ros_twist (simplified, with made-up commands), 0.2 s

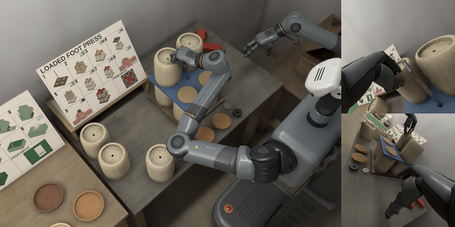R 468 -342 201, 11 13 -98, 60 78 17, 96, tips 17 -13 122, 29 107 123, 6 107 124, -13 40 66. L 633 40 320, 44 9 -89, -87 -18 -45, 12, tips 17 -30 123, 24 -57 124, 6 -58 126, -13 -41 58. Base. Camera 0 740 1399, 37 -38 -84, -72 -70 0

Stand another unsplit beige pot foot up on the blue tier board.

right_twist: {linear: {x: 0.000, y: 0.000, z: 0.000}, angular: {x: 0.00, y: 0.00, z: 0.00}}
right_gripper: {position: 0.096}
right_thumb: {thumb_x: 0.000, thumb_y: 0.000, thumb_z: 0.000}
right_index: {index_x: 0.000, index_y: 0.000, index_z: 0.000}
right_middle: {middle_x: 0.000, middle_y: 0.000, middle_z: 0.000}
right_ring: {ring_x: 0.000, ring_y: 0.000, ring_z: 0.000}
left_twist: {linear: {x: 0.000, y: 0.004, z: 0.011}, angular: {x: 0.00, y: 0.00, z: 0.00}}
left_gripper: {position: 0.000}
left_thumb: {thumb_x: 0.000, thumb_y: 0.000, thumb_z: 0.000}
left_index: {index_x: 0.000, index_y: 0.000, index_z: 0.000}
left_middle: {middle_x: 0.000, middle_y: 0.000, middle_z: 0.000}
left_ring: {ring_x: 0.000, ring_y: 0.000, ring_z: 0.000}
cmd_vel: {linear: {x: 0.000, y: 0.000}, angular: {z: 0.00}}
